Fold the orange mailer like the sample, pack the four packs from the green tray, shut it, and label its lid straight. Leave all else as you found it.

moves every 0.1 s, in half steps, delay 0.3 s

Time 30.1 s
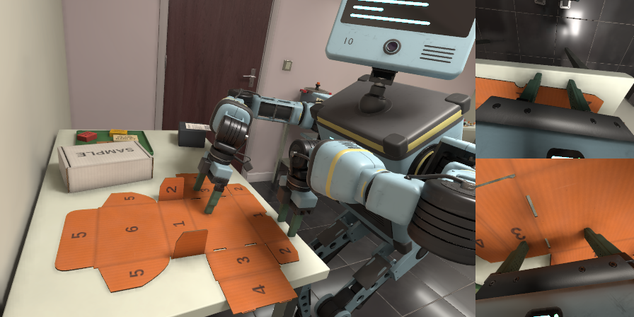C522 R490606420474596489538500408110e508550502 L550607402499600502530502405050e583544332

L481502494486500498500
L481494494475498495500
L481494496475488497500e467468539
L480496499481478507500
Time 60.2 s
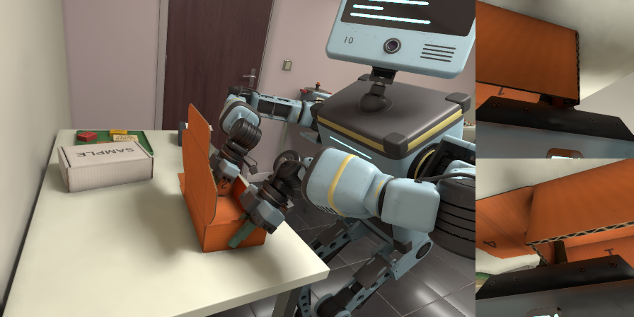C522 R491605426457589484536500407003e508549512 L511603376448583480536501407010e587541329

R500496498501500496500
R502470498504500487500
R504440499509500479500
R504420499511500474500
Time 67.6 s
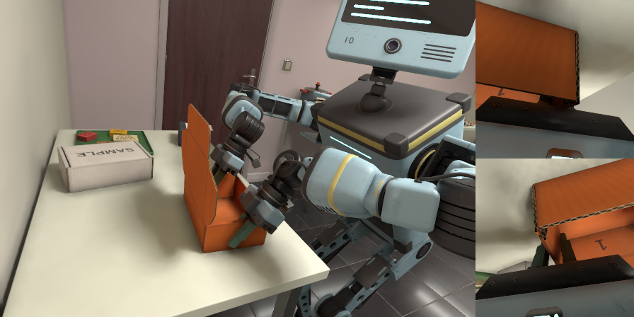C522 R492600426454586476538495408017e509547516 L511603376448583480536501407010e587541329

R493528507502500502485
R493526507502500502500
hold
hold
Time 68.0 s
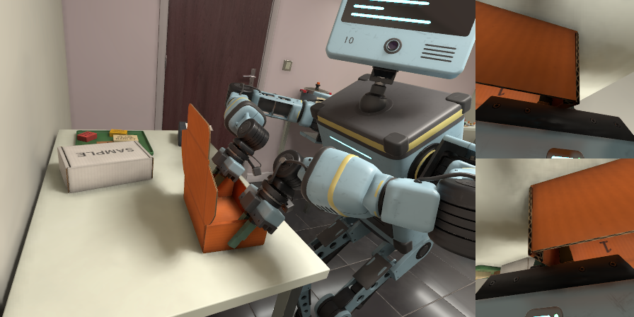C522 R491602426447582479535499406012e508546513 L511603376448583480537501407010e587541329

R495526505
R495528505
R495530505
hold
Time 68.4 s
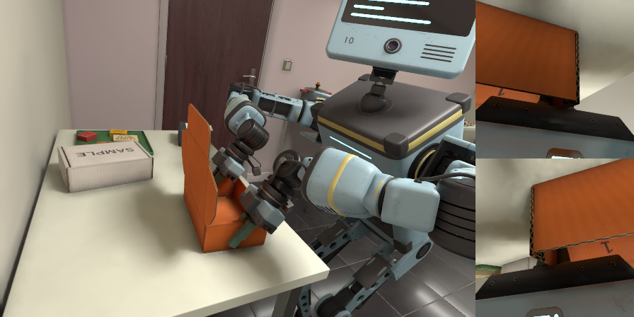C522 R491602426447582480535500406009e508546513 L511603376448583480537500407010e587541329

hold
R495536505500500502506
R495542505
R495544505
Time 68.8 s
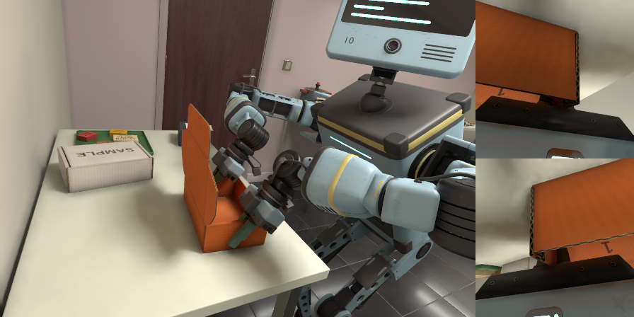C522 R491602426447582480535500406009e508546513 L511603376448583480537500407010e587541329

R495546505
R495544505500500502500
hold
R493544505
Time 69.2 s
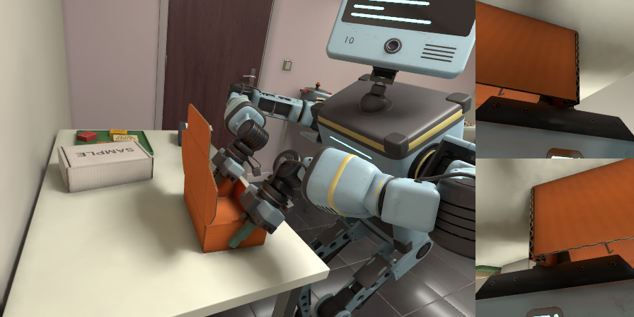C522 R491603426447583480535500406010e508546513 L511603376448583480537500407010e587541329

hold
hold
R494504499500500500500 L494504499500500500500
hold
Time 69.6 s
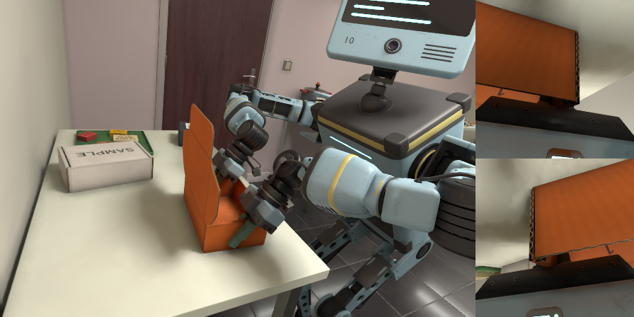C522 R491603426448583480535500406009e508547513 L511603376448583480537501407010e587541329

R494504497 L494504497
hold
hold
hold
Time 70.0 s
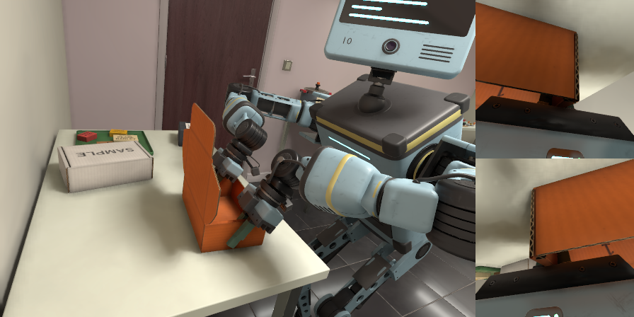C522 R490603426448583480536500407010e508546513 L511603376449584481536500407010e587541329

R498500500500500500500 L498500500500500500500
hold
hold
hold
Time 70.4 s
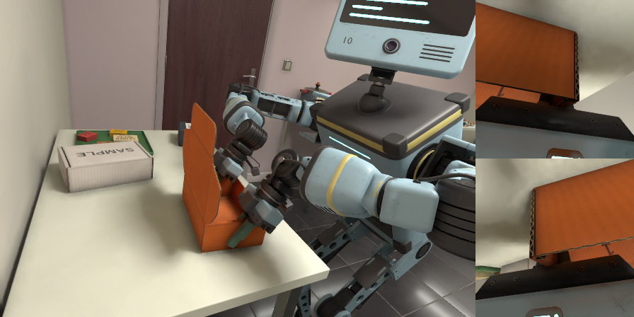C522 R490603426448583480536500407009e508546513 L511603376449584481536501407010e587541329

R502502498500500500510 L500502498500500500510
R502502498500500500507 L500502498500500500506
R500504500
hold
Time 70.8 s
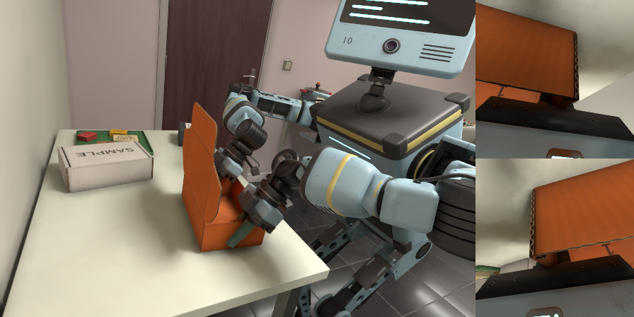C522 R490602426448583480536500407010e508546513 L511603376448583481536501407010e587541329

R498502500500500500540 L500504500500500500540
R500506502 L500504502498500502500
R503510504502500498500 L503506504500500500500
R504494503505500491500 L505492505503500492500
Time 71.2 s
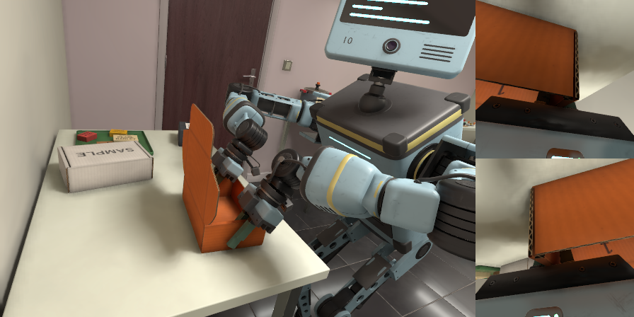C522 R490602426448583480536500407017e508546513 L511603376449584481536501407016e587541329

R504468503506500485500 L504466503504500485500
R504432501508500481500 L504432501506500481500
R508410501509500475500 L508410501511500474500e502450512
R510402501510500470500 L510402503512500472500e500446516
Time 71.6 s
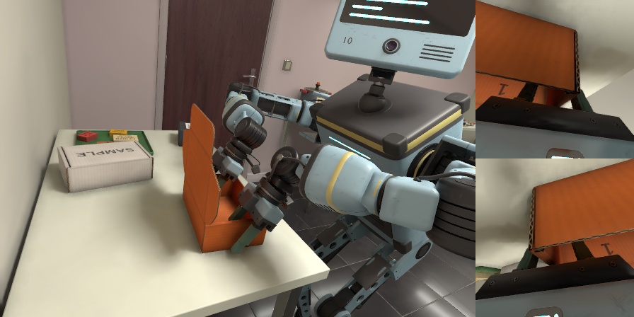C522 R491601426452586482536500407056e508546513 L511601376452586482536500407056e587540329

R508408503512500470503 L509408505512500470500
R501436520509502479500 L511434494508506481497
R492472545503506490506 L515466478503514496500
R485492573499508496500 L521482461503520506497
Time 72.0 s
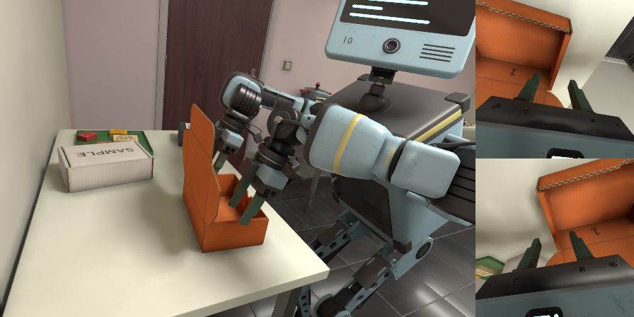C522 R493581427470595489535500407056e510536511 L513582377469594488536500407056e588531331

R480494593502510498506 L525482448503524510493
R477494602502512498500 L529480444504526512500
R477494602501514496506e520502588 L531480444502528512496e573510456
R479494604501514496500 L529480444502528512500
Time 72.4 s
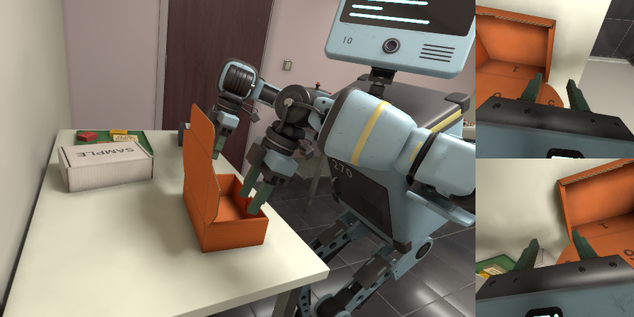C522 R491575439477597492531500405071e511533517 L517574371471596495525503403046e592528328

R479492604501512496506 L529478444503528510496
R477494602502512498500 L531480444503528510500
R477494602502512498506 L529480444504528512500
R477492602501512496500 L524484452501524510500
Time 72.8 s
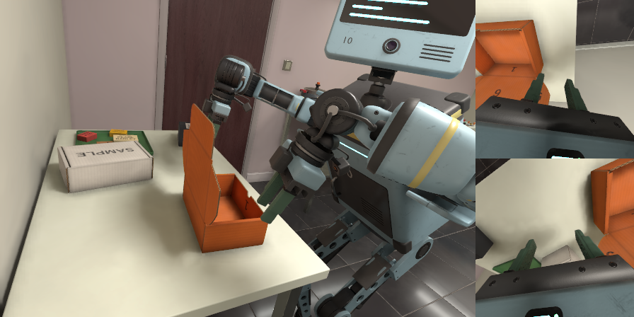C522 R486573462479598495522500402083e515534536 L523569358462592504504506400038e608531319

R479492602501512496506e539506566 L520488465501518506500
R477494604499514496500 L512492480501510504500
R477492604501514496506
R477492604501512496500
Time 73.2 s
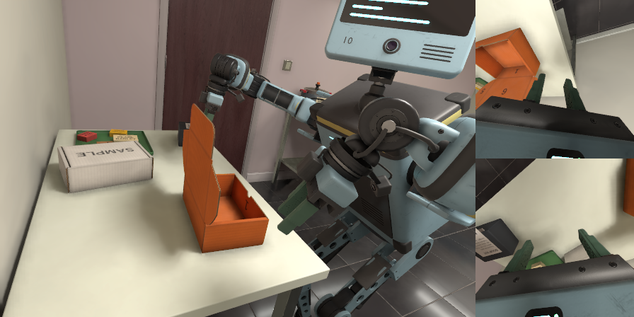C522 R481572485481598497513500401095e521538553 L529565347457589514484508402038e621536313

R477494602502512498506 L498502500500500498500
R479494602502512498500
R479492602501512496500
R481494585502512498500
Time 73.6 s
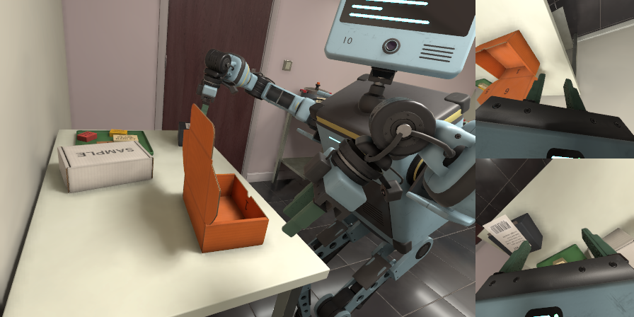C522 R476570508484599499503499400107e530540565 L530564346456588516481508402038e624537312

R486496564502508498500
R491498536500504500500
R496500513500502500500
R500500502
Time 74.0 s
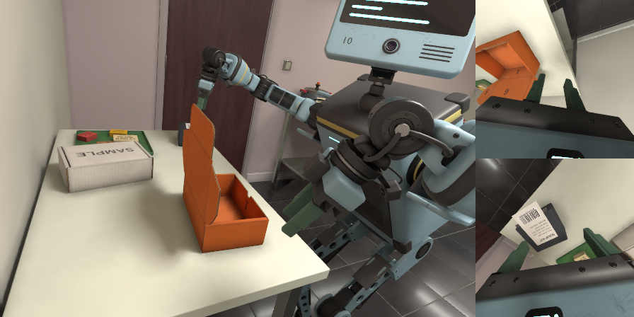C522 R472569528486599501494500400107e536543571 L530564346457589516481508402038e623537312

hold
hold
hold
hold
R502498502 L502498500
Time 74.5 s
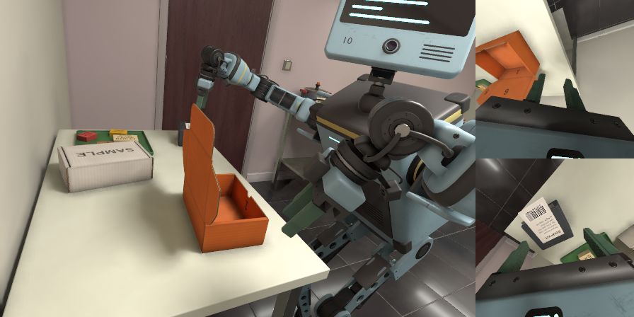C522 R471568531486599501493500400107e537543572 L530564345457589516481508402038e623537312

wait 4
B500498502
B501494505
L500500502 B501489509
B502485514
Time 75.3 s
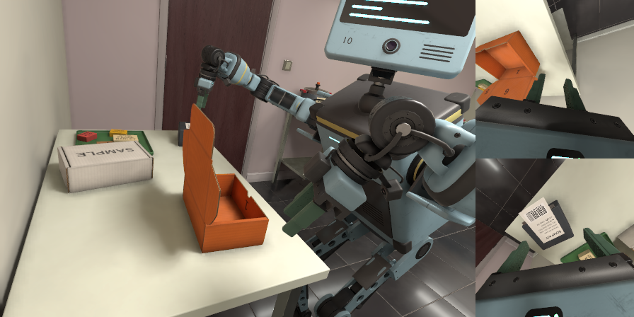C522 R471568531486599501493500400107e537543573 L530564345457589516481508402038e624537312

B503481518
B503477521
B504473524
B505470527
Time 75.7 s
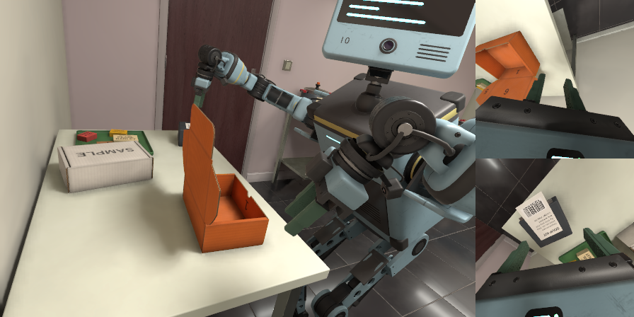C522 R467568531486599501496500400107e532543574 L531564347456589514483508402038e626537316

B505468529
B505467531
B505465533
B505464534
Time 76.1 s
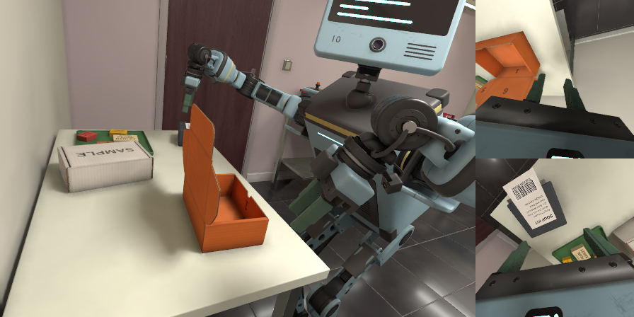C522 R457568528486599500503500400107e518543576 L534564349455589511491508401038e630537326

B506463534
B506463533
B506464533
B505466532
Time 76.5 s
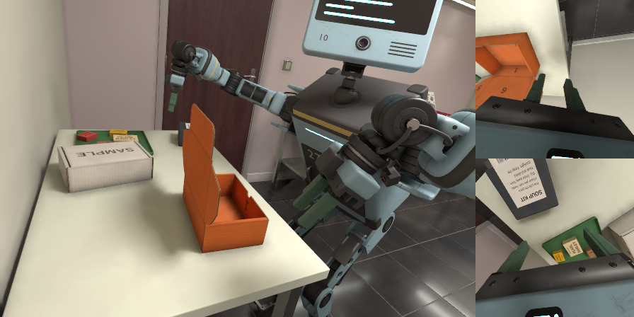C522 R442568523486599498513500401107e499543577 L537564353454589507501508400038e635537339

B505467530
B505469528
B504473526
B503476522
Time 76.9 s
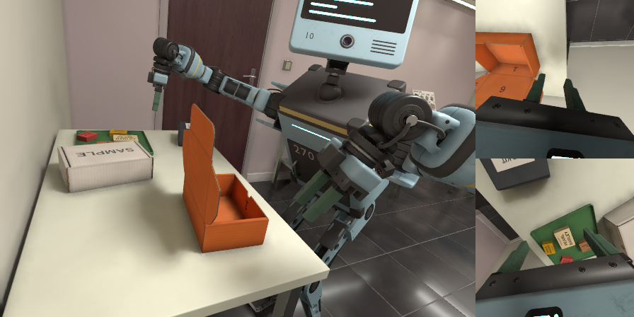C522 R428568517487599497523500403107e479543576 L539564357454589502511508401038e639537353

B503479519
B502483516
B502488512
B501492507
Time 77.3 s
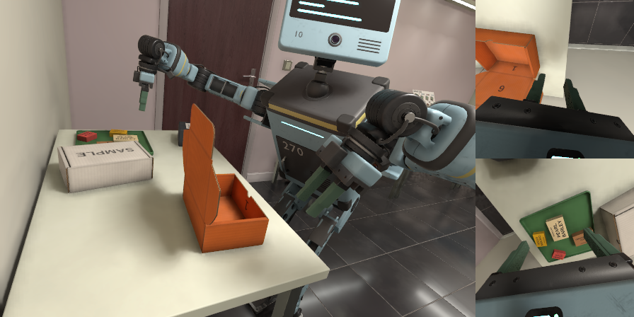C522 R417568511487599496531500405107e463543574 L541564361454589498519508402038e641537365

hold
hold
hold
hold
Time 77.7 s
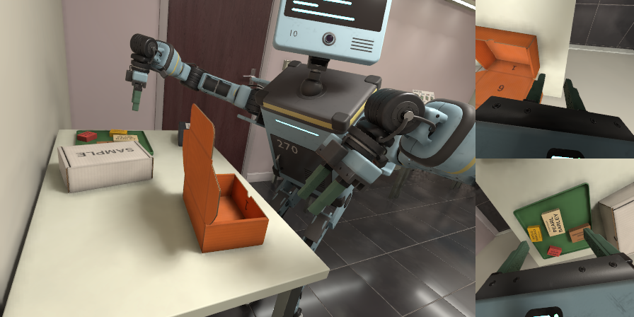C522 R413568508487599495534500406107e456543573 L542564363454589496522508403038e641537370

hold
R496520501499498504465
R492540499497498506500
R490558499495496511500
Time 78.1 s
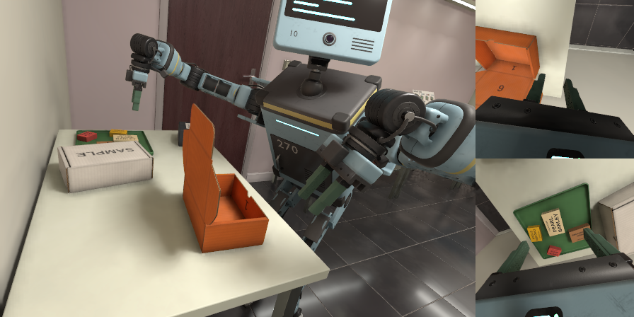C522 R413568508487599495534500406107e456543573 L542564362454589497522508403038e641537370

R486568500494496513500
R486574500494494513500
R486572500496494513500
R488558500495496511500
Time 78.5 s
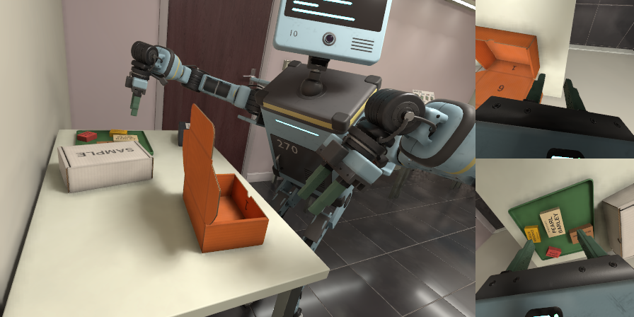C522 R411574508484598494535500407084e457546576 L542564363454589496522508403038e641537370

R492540499495498509500
R496520501
R500506500
hold
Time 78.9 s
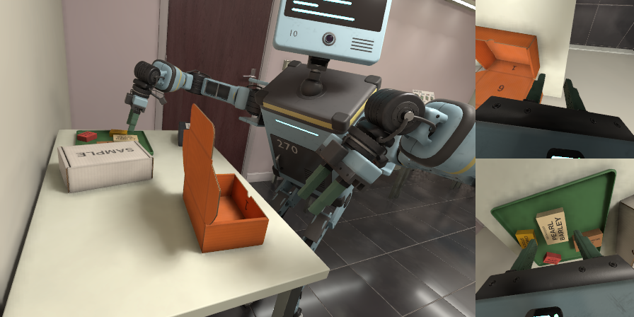C522 R408591508474596489540500408072e460550581 L542564363454589497522508403038e641537371

hold
R492528497500498500497
R483556494
R483558494502500500497
R487542494
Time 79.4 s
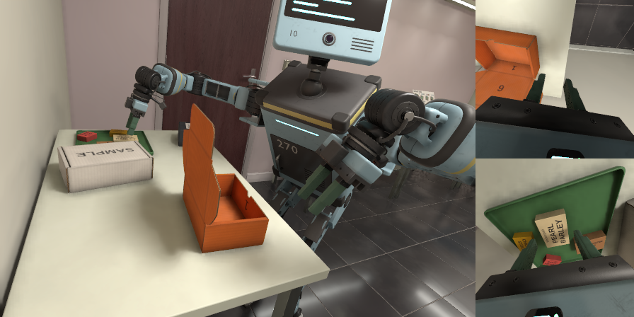C522 R408594508472595487540500408072e461550582 L542564363454589496522508403038e641537370

R496522497500500502497
R498506500
R500502500500500500497
hold
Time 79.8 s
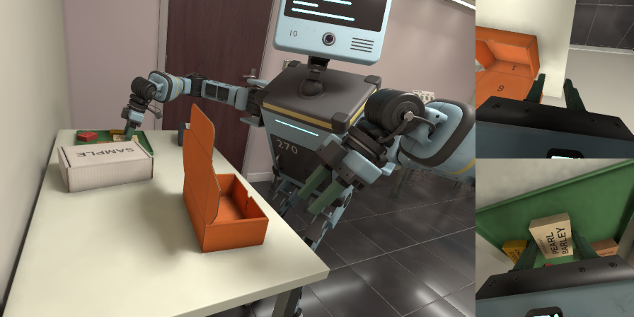C522 R404605506472595488541500409066e459552580 L542564363454589496522508403038e641537370

R500502502500500500497
R500498502
R500476500500500500497
R505450495
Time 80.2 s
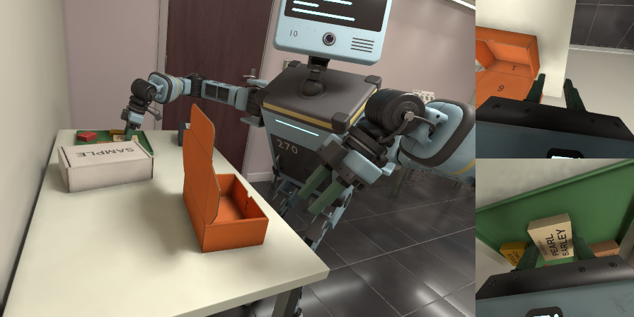C522 R404605506472595488541500409060e459552580 L542564363454589496522508403038e641537370

R528438480500500500497
R552440465
R571458454e492484485 Le498500500
R580478449
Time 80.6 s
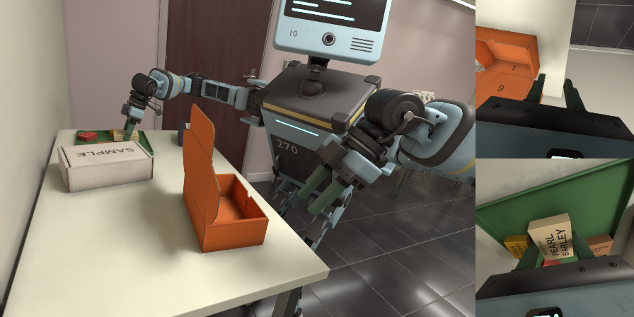C522 R405598506472595488541500409060e459552580 L542564363454589496522508403038e641537370

R582486447500502500500
R582490447
R582488447
R584488447e479486450
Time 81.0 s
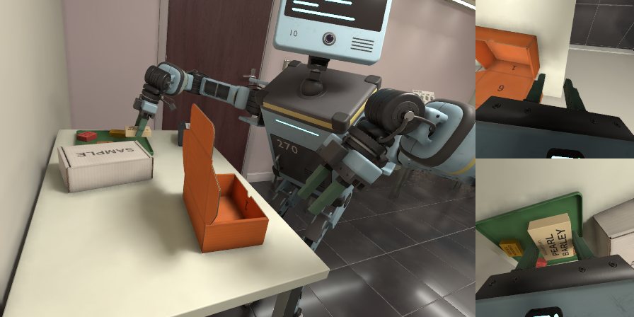C522 R421590495471595488540500408060e458549577 L542564363454589496522508403038e641537370

R584488445500502500500e481480444 Le498498500
R584488445
R584488447
R582486447
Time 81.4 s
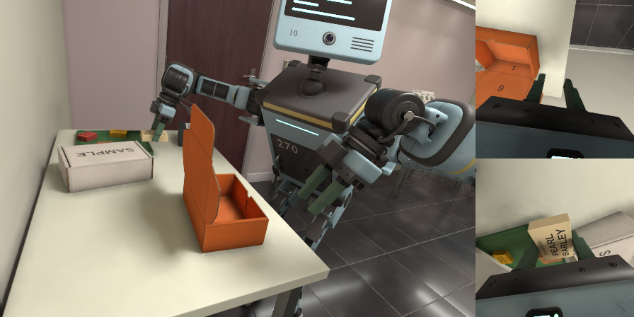C522 R440588483471595488539500408060e454547568 L542564363454589496522508403038e641537370

R582488447
R584488445500502498500e493476412
R582488445e500474405
R579488443e507474400
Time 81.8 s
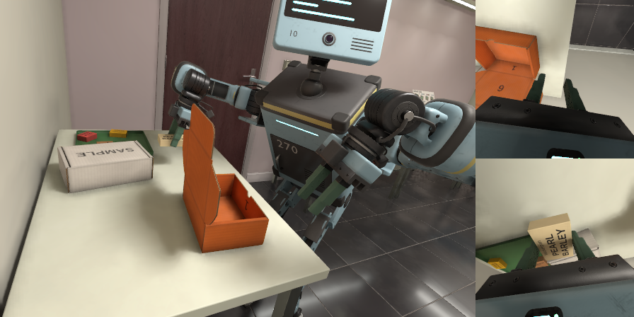C522 R458585472471595488539500408060e450543553 L542564363454589496522508403038e641537371

R572490434500500500500e511476400
R561492423
R547496415
R538498408500502498500
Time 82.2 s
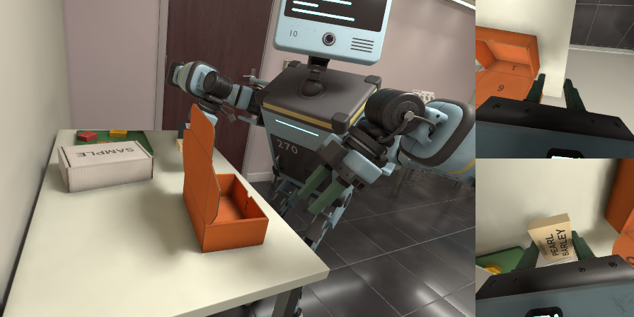C522 R474583461471595489538500407060e449538533 L542564363454589496522508403038e641537371

R534500407
R532498407
R532498405
R532502407
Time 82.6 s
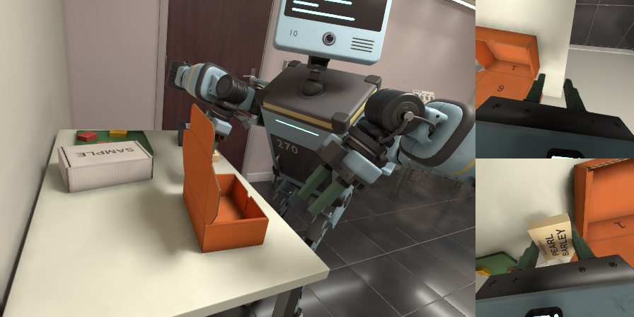C522 R485582442471595489537501407060e454535510 L542564363454589496522508403038e641537371

R529522413
R523544426498502500500
R512570454e525528462
R501586480e506538485
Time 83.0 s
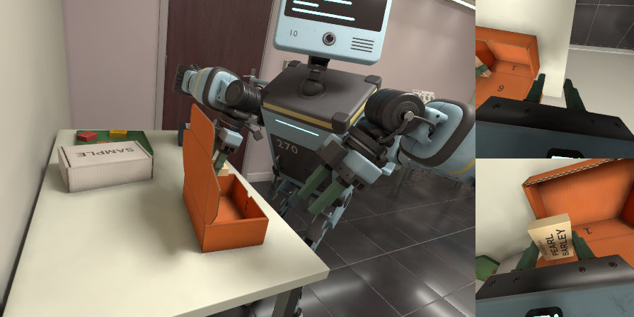C522 R494582419472595489536500407060e464535491 L542564363454589496522508403038e641537371

R496578497
R498558500
R498538500
R500526502
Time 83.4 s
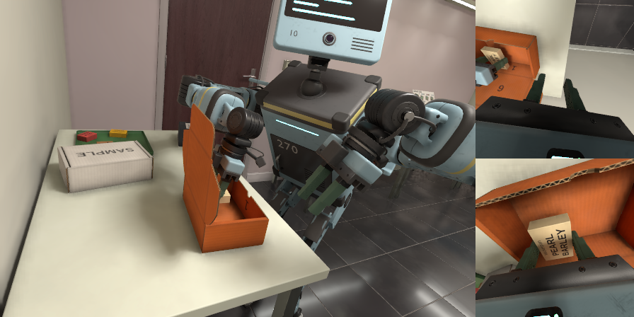C522 R496598410471595489535500406060e470542482 L542564363454589496522508403038e641537371

R500512502
hold
R500506500
hold
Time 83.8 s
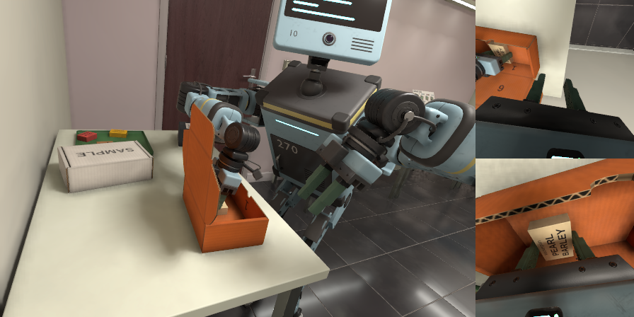C522 R496605410471595489536500407060e470547482 L542564363454589496522508403038e641537371

R500500500
hold
hold
hold
R500500500500500500509
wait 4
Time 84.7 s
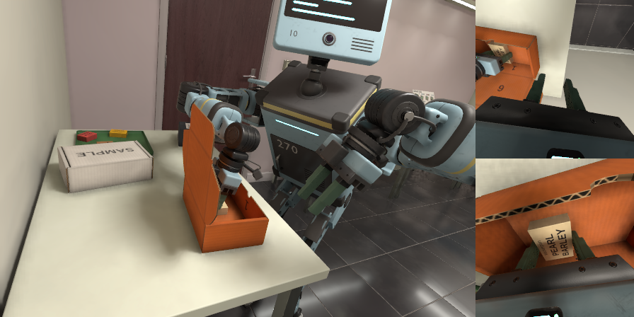C522 R496605410471595489536500407066e470547482 L542564363454589496522508403038e641537371

R500482500
R500458500
R502430502
R503410506
R495414525502506500500
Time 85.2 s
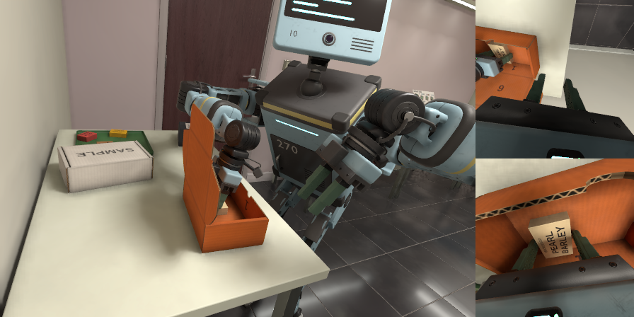C522 R496604410471595489536500407069e470546482 L542564363454589496522508403038e641537371

R486432550502516500500
R477462574500524500500
R473486588500528502500e464470561
R470500595500530500500e465466569
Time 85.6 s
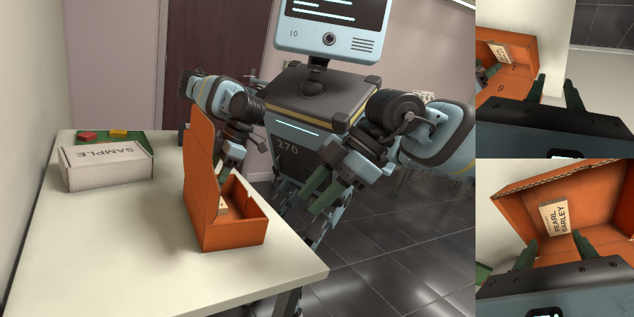C522 R495585414471595490532500405069e469537484 L542564363454589497522508403038e641537371

R468504597502532500500
R466506597502532500500
R464508593500532500500e468490579
R457508590502530500500e473480586
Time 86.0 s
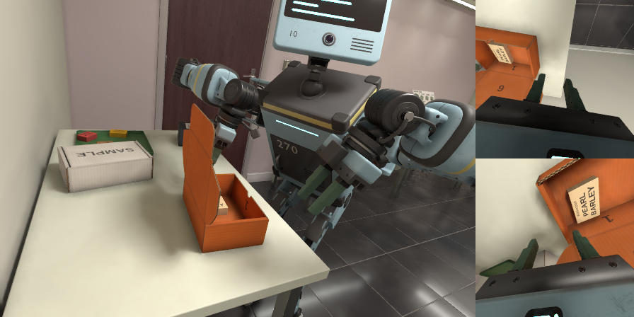C522 R490582431469595495515500401069e462531497 L542564363454589497522508403038e641537371

R451508587502528500500e477490586
R443510572502530500500e480508575
R432510551500532500500e484514565
R418512535500532500500e487518556
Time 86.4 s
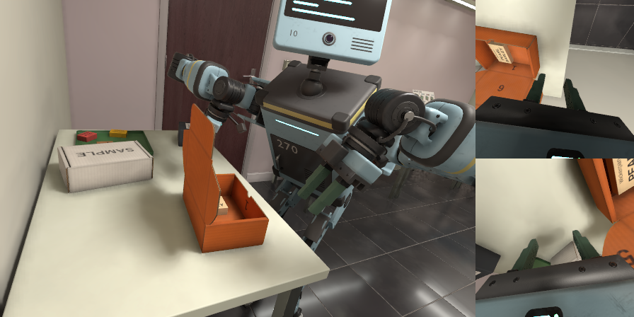C522 R480583454469595504488500401069e455528514 L542564363454589497522508403038e641537371

R408510524502530500500e491518541
R404512519502530500500e493518535
R401510517500530502500e495514527
R400510519500530502500e497510523
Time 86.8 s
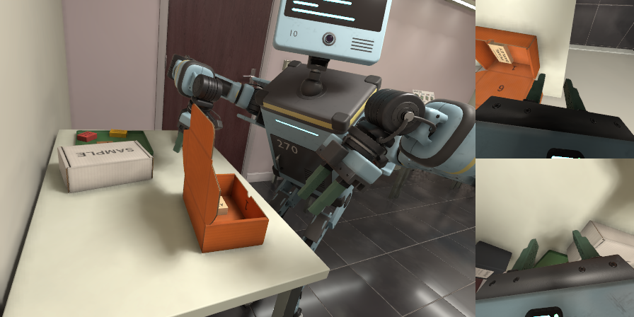C522 R464586465471595511465500406069e451531530 L542564363454589497522508403038e641537371

R400510519500530502500
R402512519500530500500
R402516521500530500500
R401512517500530502500
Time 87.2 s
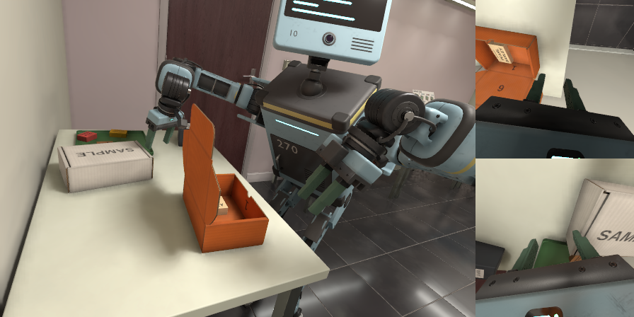C522 R442588469475595518444500417069e450534536 L542564363454589496522508403038e641537371

R403510517500530502500
R389514513499532504506
R371522501495532507500
R386524489495526507500
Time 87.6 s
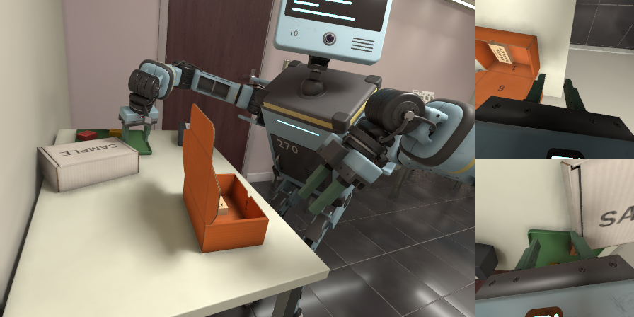C522 R423590475481595525427503432059e449537537 L543563363454589496522508403038e641537371

R434514501499518504500
R471496506497510504500
hold
hold
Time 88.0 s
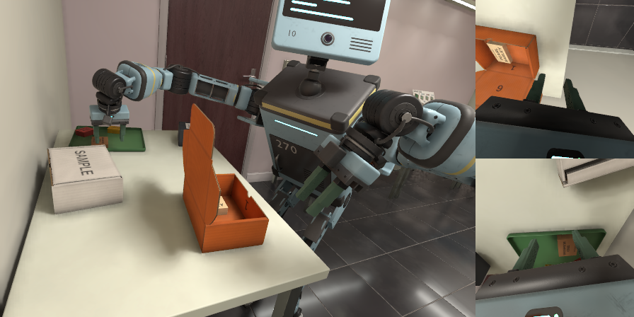C522 R402593477486595528415502448067e449540530 L541564362454589497522508403038e641537371

hold
hold
hold
hold
